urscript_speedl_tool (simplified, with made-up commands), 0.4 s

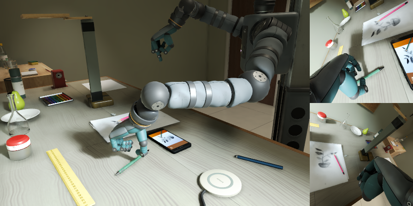R 20 130 956, 0 100 0, -98 0 20, 0, tips 21 44 81, 18 48 125, 6 44 74, -10 40 67, -22 39 60. L -75 339 561, 4 100 6, 82 0 -57, 10, tips 17 -29 106, 18 -65 108, 6 -44 74, -10 -40 66, -21 -39 60. Camera 363, -1 32 95, 100 4 0

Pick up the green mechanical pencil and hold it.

right: speedl(in_tool([0.000, -0.001, -0.001, 0.00, 0.00, 0.00]), a=5)
right: rq_move(255)
right: set_thumb([0.000, 0.000, 0.000])
right: set_index([0.000, 0.000, 0.000])
right: set_middle([0.000, 0.000, 0.000])
right: set_ring([0.000, 0.000, 0.000])
right: set_little([0.000, 0.000, 0.000])
left: speedl(in_tool([-0.003, -0.003, 0.017, 0.00, 0.00, 0.00]), a=5)
left: rq_move(227)
left: set_thumb([0.000, 0.000, 0.000])
left: set_index([0.000, 0.000, 0.000])
left: set_middle([0.000, 0.000, 0.000])
left: set_ring([0.000, 0.000, 0.000])
left: set_little([0.000, 0.000, 0.000])
